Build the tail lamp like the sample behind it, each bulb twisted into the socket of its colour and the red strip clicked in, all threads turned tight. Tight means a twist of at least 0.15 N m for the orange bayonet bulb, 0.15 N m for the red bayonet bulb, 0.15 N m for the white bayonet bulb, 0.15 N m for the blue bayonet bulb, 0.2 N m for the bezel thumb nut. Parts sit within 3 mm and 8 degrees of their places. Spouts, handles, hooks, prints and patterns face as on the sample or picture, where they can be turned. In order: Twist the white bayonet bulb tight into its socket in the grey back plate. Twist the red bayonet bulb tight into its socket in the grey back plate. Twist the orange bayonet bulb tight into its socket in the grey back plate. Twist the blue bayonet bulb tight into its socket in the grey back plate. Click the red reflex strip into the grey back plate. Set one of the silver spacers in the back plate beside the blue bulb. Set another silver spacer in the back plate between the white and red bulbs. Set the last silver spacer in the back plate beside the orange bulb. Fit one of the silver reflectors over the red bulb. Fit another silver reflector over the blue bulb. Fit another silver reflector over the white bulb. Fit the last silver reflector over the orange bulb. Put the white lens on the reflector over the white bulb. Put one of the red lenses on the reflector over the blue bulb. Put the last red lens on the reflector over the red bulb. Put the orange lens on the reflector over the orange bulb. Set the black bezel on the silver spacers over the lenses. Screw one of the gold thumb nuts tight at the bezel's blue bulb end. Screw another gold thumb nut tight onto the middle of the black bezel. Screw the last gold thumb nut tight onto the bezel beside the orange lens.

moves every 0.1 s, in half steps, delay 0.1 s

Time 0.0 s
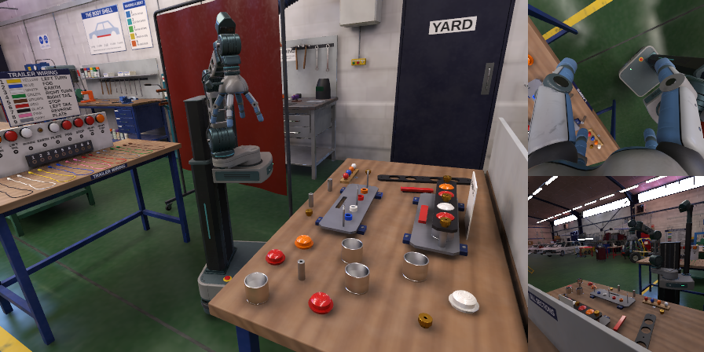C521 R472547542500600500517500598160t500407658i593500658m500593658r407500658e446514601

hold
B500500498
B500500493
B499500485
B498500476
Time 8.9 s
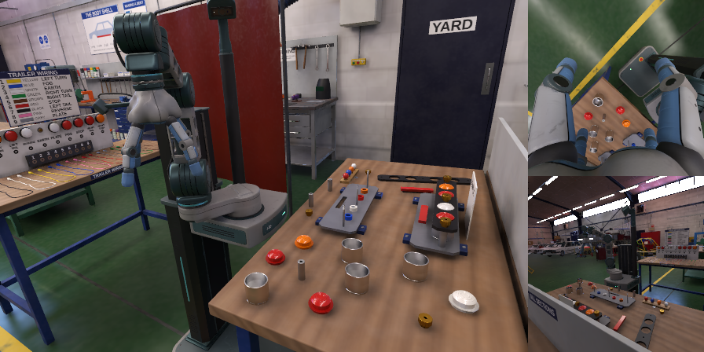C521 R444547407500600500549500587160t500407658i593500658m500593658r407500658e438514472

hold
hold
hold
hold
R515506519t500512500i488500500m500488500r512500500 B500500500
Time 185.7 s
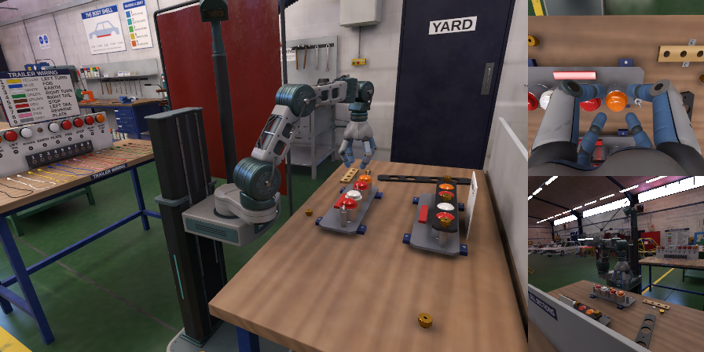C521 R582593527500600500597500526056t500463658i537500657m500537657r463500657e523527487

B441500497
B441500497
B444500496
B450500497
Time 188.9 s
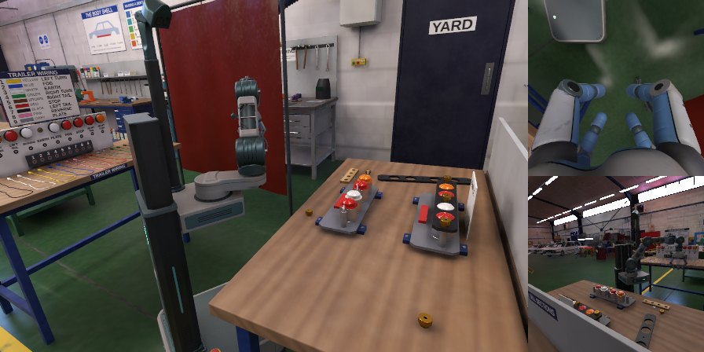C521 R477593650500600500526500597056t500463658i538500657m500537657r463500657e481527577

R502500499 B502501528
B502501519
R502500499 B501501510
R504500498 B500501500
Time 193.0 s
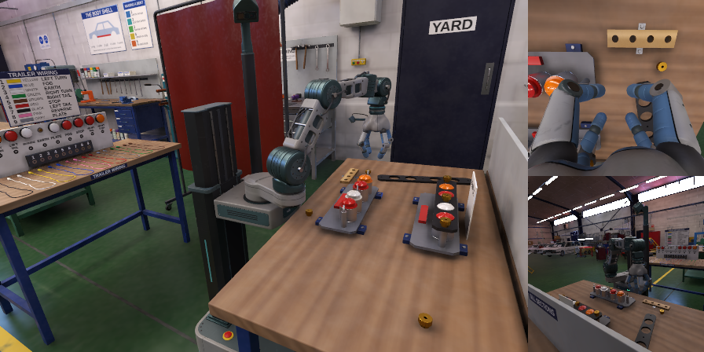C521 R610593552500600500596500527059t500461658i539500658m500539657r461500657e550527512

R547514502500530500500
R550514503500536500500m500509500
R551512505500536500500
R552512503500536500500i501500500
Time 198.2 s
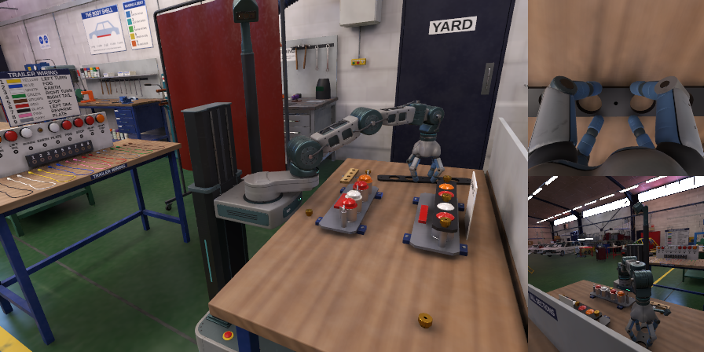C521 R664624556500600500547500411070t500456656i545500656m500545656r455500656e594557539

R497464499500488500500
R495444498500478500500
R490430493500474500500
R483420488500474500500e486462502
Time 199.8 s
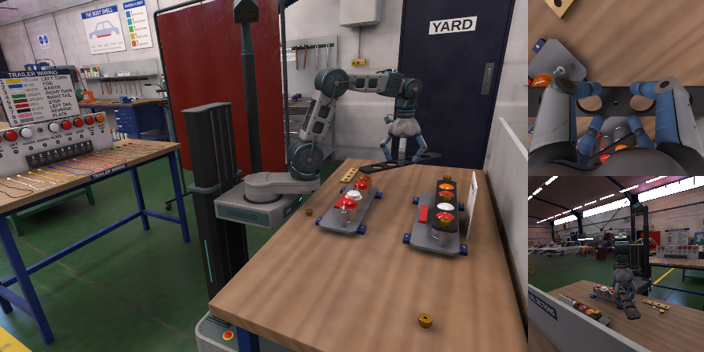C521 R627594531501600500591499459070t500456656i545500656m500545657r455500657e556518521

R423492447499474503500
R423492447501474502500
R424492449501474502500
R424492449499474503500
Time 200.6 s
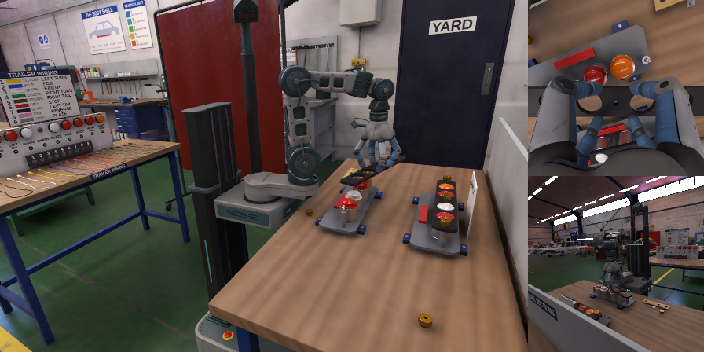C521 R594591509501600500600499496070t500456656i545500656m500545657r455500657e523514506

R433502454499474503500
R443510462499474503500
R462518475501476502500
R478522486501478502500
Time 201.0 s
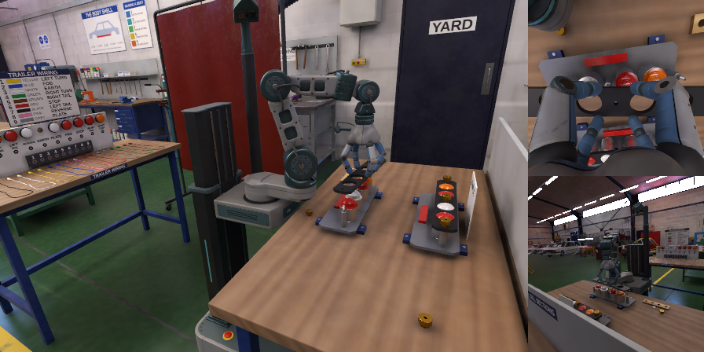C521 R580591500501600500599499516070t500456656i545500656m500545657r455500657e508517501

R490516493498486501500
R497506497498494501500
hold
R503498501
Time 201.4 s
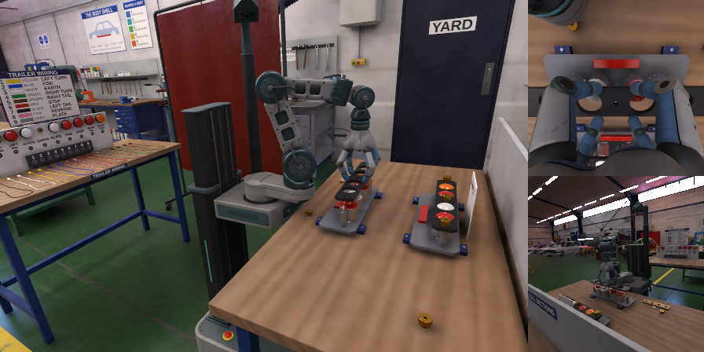C521 R577595497500600500596500527070t500456656i545500656m500545657r455500657e506517500

hold
hold
hold
R498506501500502500500
R496512502
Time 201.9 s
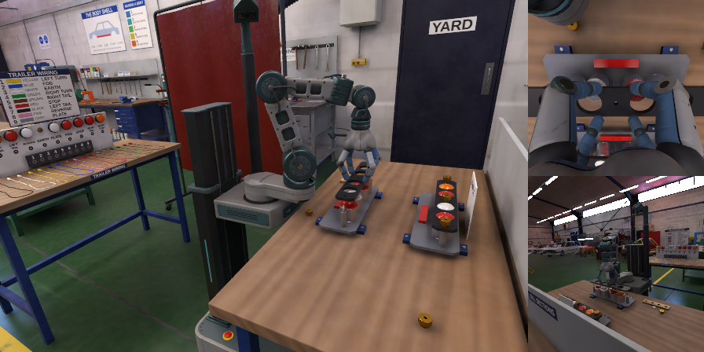C521 R577595498500600500596500527070t500456656i545500656m500545657r455500657e506517500

R496516502
R498518501
R500520500
R500518500
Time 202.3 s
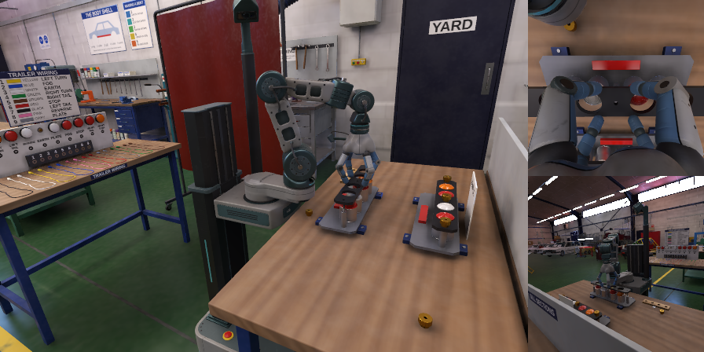C521 R577598498500600500597500526070t500456656i545500656m500545657r455500657e506517500

R500514500
R500508500
hold
hold
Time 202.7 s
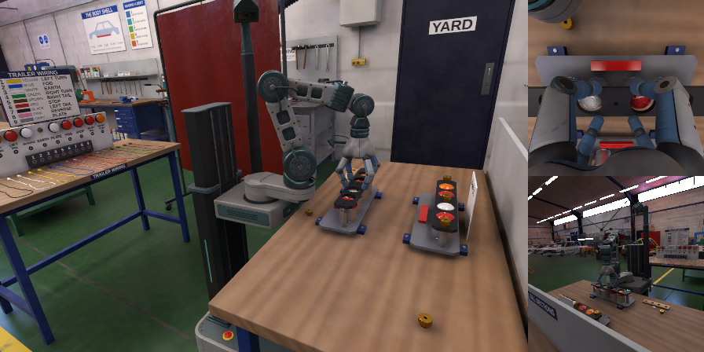C521 R577601498500600500597500526070t500456656i545500656m500545657r455500657e507517500

hold
R500506500
R500512500
R500516500
R500516500
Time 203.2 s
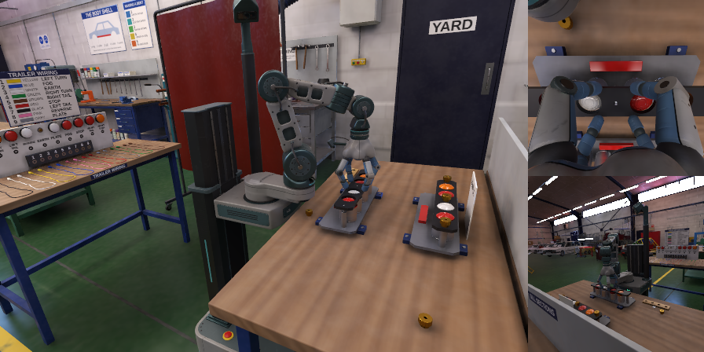C521 R577603498500600500597500526070t500456656i545500656m500545657r455500657e508517500

R500512500
R500508500
R500504500
hold
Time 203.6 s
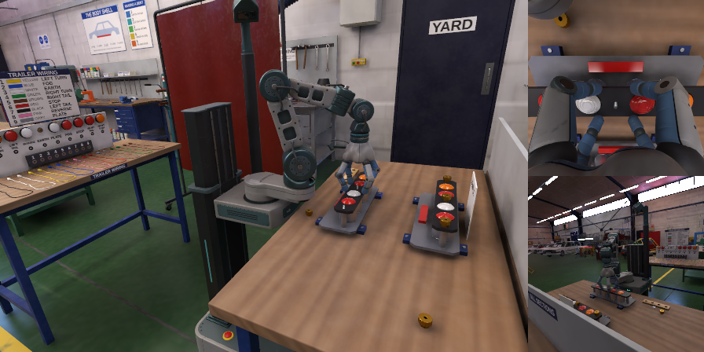C521 R577605498500600500596500526070t500456656i545500656m500545657r455500657e509516500

hold
R500500500500500500500
R500502500t500537484i446500469m500446469r555500469
R500500500t500526491i459500482m500458482r542500482
R500498500t500504499i488500497m500488497r513500497
R500490500t500487502i512500501m500512501r489500501
R500480500t500484502i516500501m500516501r485500501
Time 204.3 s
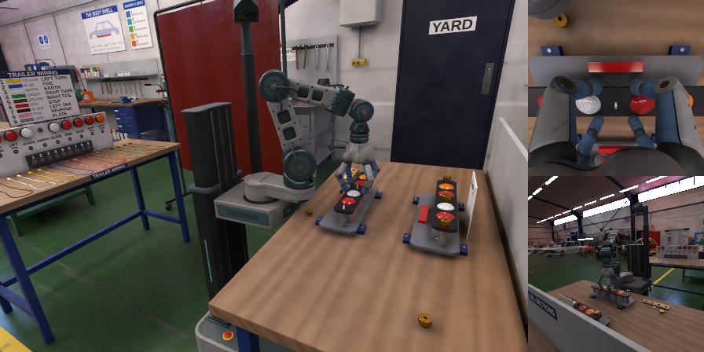C521 R577605498500600500597500526070t500456656i545500656m500545657r455500657e508516500

R500472500t500483502i518500501m500518501r482500501
R500470500t500493500i509500500m500509500r490500500
R500480500t500499500m500502500r497500500
Ri499500500r501500500
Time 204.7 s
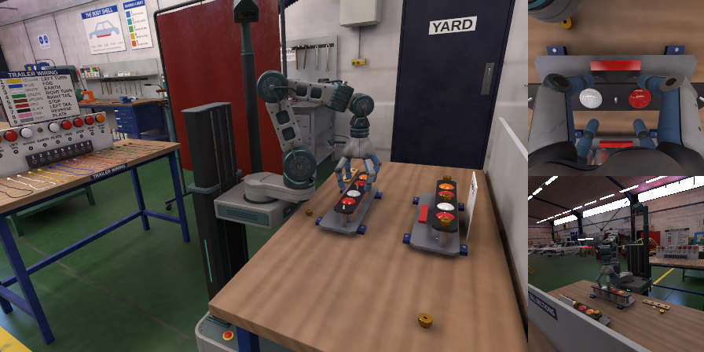C521 R577600498500600500597500526102t500439658i560500657m500560658r440500658e507517500

Rt500501500
hold
hold
Re500496480
Re501494464
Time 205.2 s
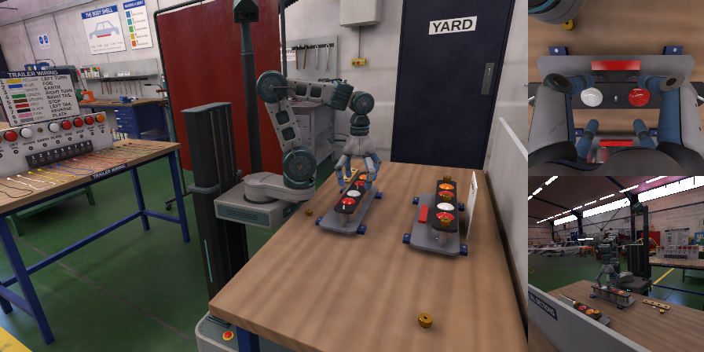C521 R577599498500600500597500526101t500440658i560500657m500560658r440500658e507517500

Re503492459
Re503492463
Re503492468
Re503494472
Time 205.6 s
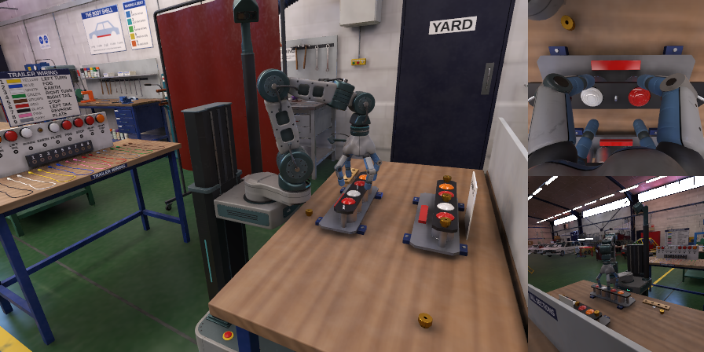C521 R577599498500600500597500526101t500440658i560500657m500560658r440500658e507515492

Re504496476
Re503496479
hold
Re502498486
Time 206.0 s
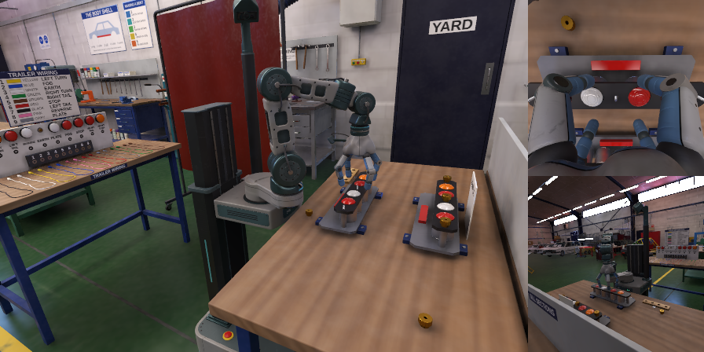C521 R577599498500600500597500526101t500440658i560500657m500560658r440500658e508514487

hold
hold
hold
Re499504494
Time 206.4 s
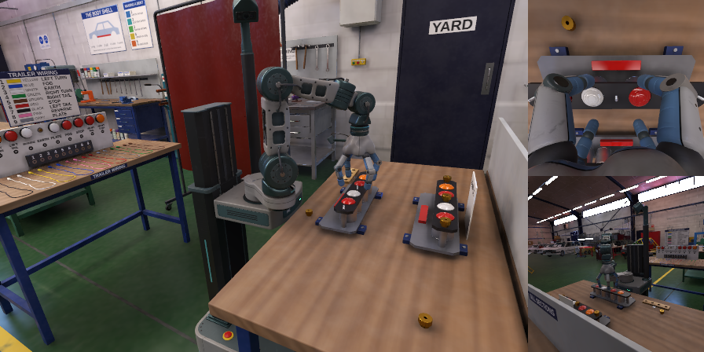C521 R577599498500600500597500526101t500440658i560500657m500560658r440500658e509514485

hold
hold
R485490500t500507500i493500500m500493500r507500500
R463484495500498500500t500512500i488500500m500488500r512500500e456504500
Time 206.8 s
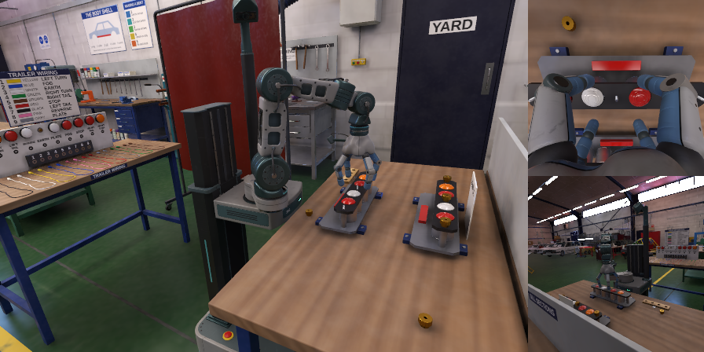C521 R577599498500600500597500526101t500440658i560500657m500560658r440500658e508515485

R430490490500482500500t500512500i488500500m500488500r512500500e428506500
R414506495501462502500t500512500i488500500m500488500r512500500e418500480
R401508490500452500500t500512500i488500500m500488500r512500500e411490479
R390510487500450500500t500513500i488500500m500487500r512500500e400494507
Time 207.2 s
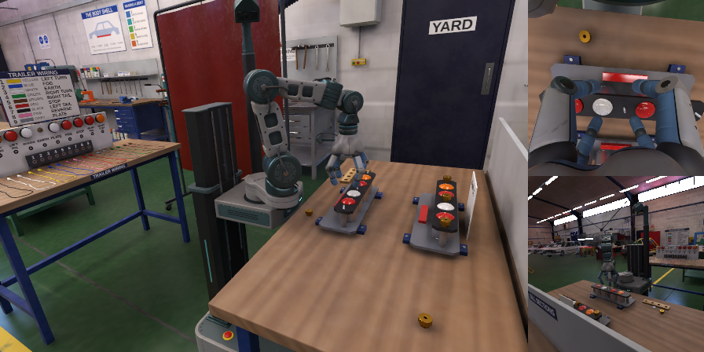C521 R565598497500600500592500538075t500453658i548500658m500548658r452500658e496515483

R391512493500448500500t500513500i488500500m500487500r513500500
R397514497501450502500t500506500i488500500m500488500r512500500
R415526488501452502500t500506500i495500500m500494500r506500500
R431540490501452502500i495500500m500495500r505500500
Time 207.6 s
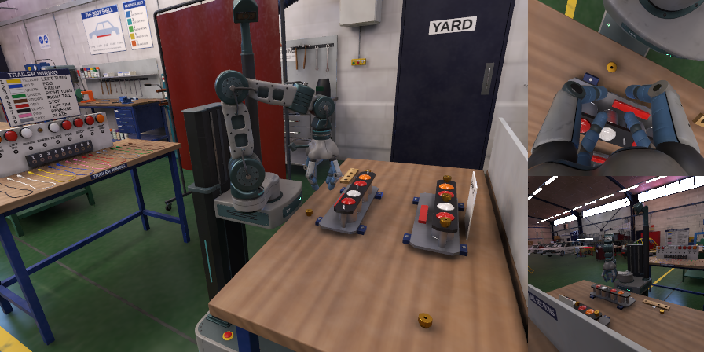C521 R543600494501600500573499568046t500468658i533500658m500533658r467500658e474514483

R459542497501452502500t500510496i488500495m500487495r513500495e476502505
R484536499501456502500t500502499i498500499m500498499r502500499e500498504
R496522500498472501500t500499500i500500501m500501500r499500500e507498501
R500508500t500496502i504500502r495500502e504500498
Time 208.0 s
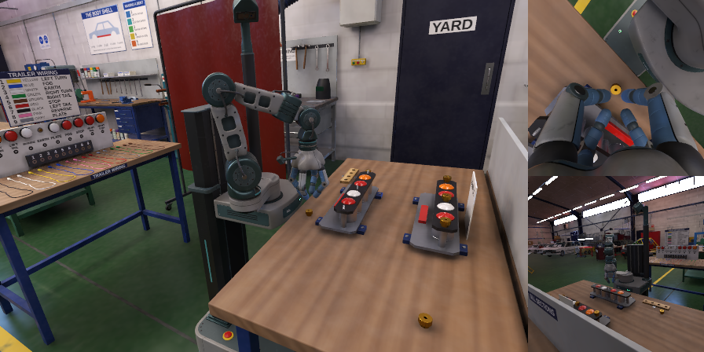C521 R533608493500600501545499589029t500475656i524500655m500523656r476500655e467515483

hold
hold
R502518499
R500536500
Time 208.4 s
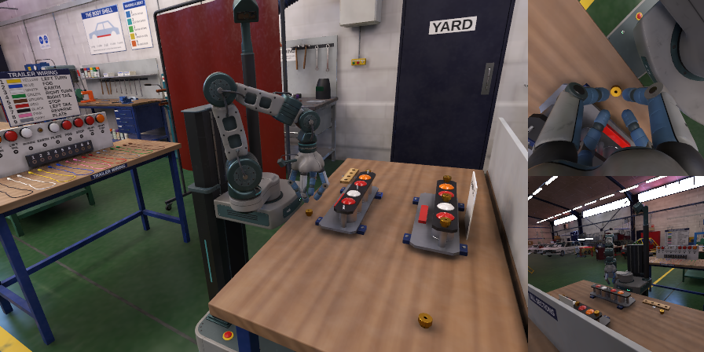C521 R533609493500600500541500591037t500472658i528500657m500528657r472500657e468515483

R500548500
R500548500e529496515
R500542500e528496522
R500534500502500499500e522498519
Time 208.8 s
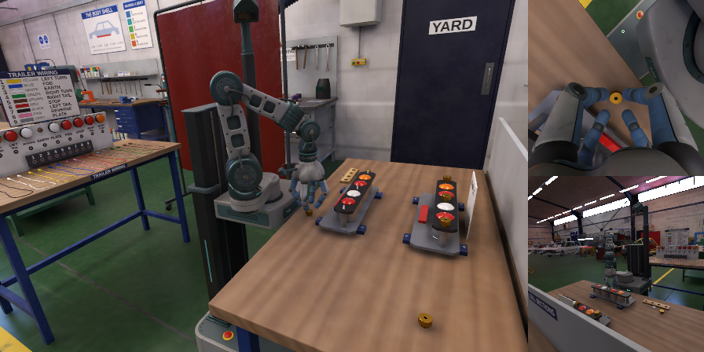C521 R533618493500600500541500591037t500471658i528500657m500528657r472500657e473514484

R500522500e516500510
R500514500t500506500i495500500m500495500r505500500e509502505
R500508500t500512500i488500500m500489500r511500500
R500504500m500489500r512500500
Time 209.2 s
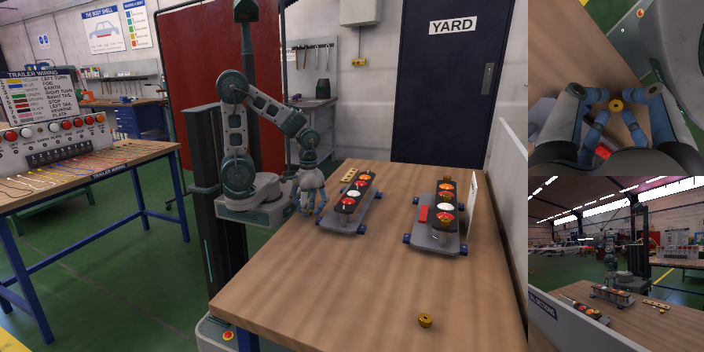C521 R533624493500600500541500591036t500473658i528500657m500527657r472500657e477514487

Rt500503499i496500499m500496499r504500499
Rt500505496i491500495m500490495r509500495
Rt500511493i483500490m500482490r517500490
Rt500513492i480500488m500479488r520500488
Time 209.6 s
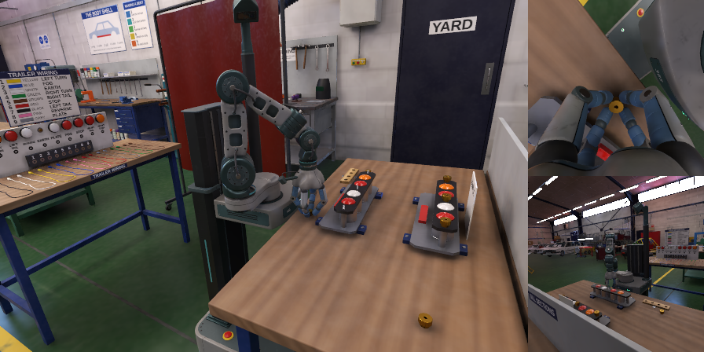C521 R533624493500600500541500591022t500480657i521500657m500521657r479500657e477514487

Rt500512494i481500489
hold
R500498500i482500490r519500490
R500486500
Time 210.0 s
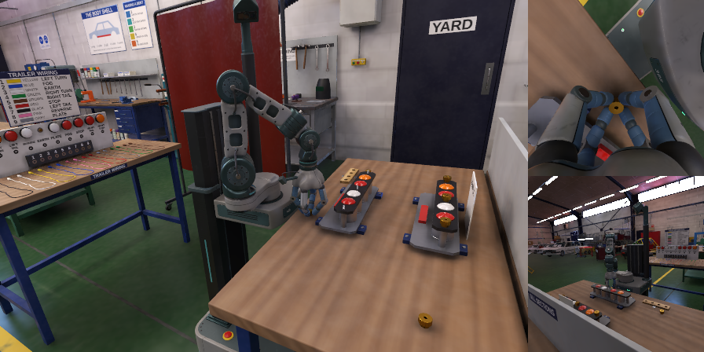C521 R533624493500600500541500591020t500481656i519500656m500520656r480500656e477514487

R502468499500498500500
R506446493500486500500
R510430484498472501500
R525430464498466501500
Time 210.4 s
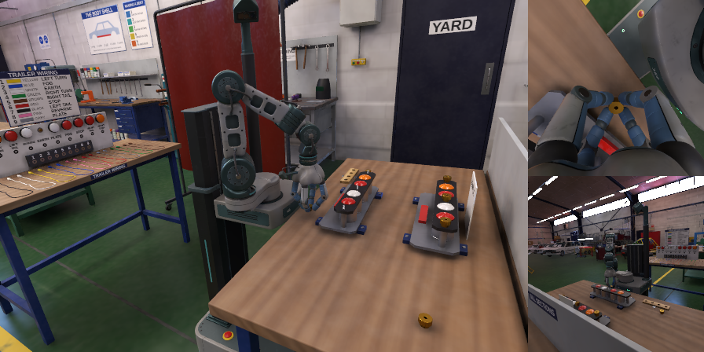C521 R534618493500600500538499593020t500481656i519500656m500520656r480500656e473514486

R538438448501464502500
R547448434501464502500
R552456430500464500500
R553460427497464499500
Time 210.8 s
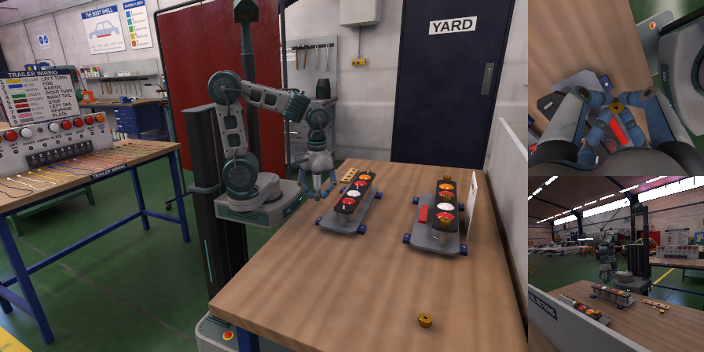C521 R541604483500600501513499599020t500481656i519500656m500520656r480500656e473514485

R552460430497464499500
R549464434498466501500
R543470441500466500500
R533486456499464498500
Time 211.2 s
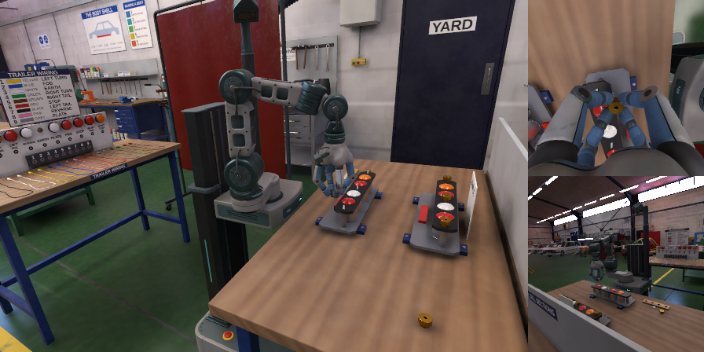C521 R551596468500600501487499599020t500481656i519500656m500520656r480500656e483514483

R519500474497466499500
R508504488498480501500
R505502496
R500500500499500498500
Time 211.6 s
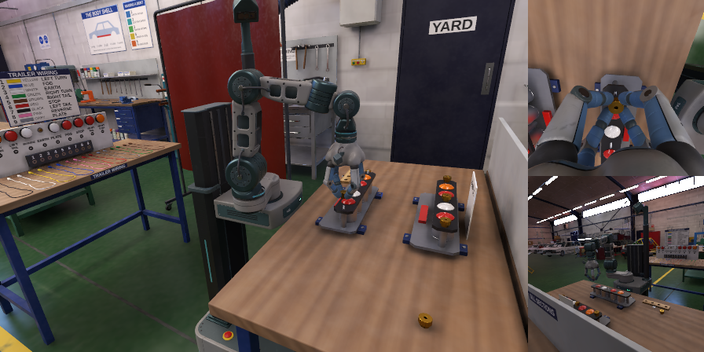C521 R556595461499600500465499594020t500481656i519500656m500520656r480500656e489514482

hold
hold
hold
R499508498
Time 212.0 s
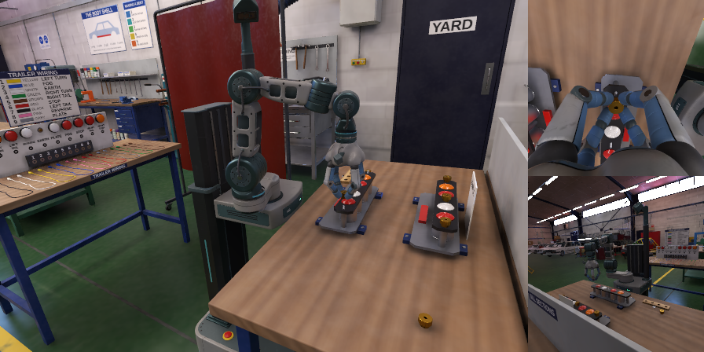C521 R556595461500600500465500594020t500481656i519500656m500520656r480500656e489514482

R499518498
R499524498
R500526500t500510495m500480488
R500524500
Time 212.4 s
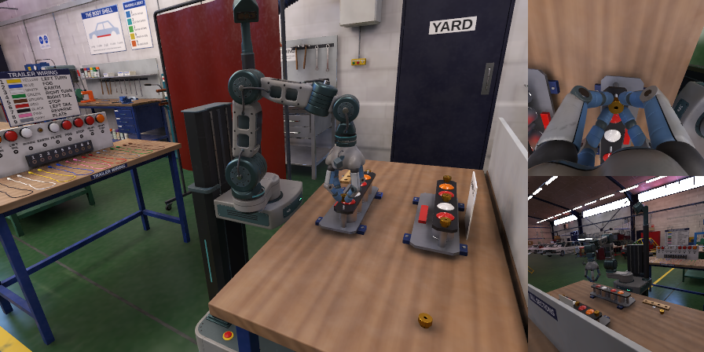C521 R556598461500600500465500594020t500481656i519500656m500520656r480500656e489514481

R500524500
R500518500
R500512500
hold
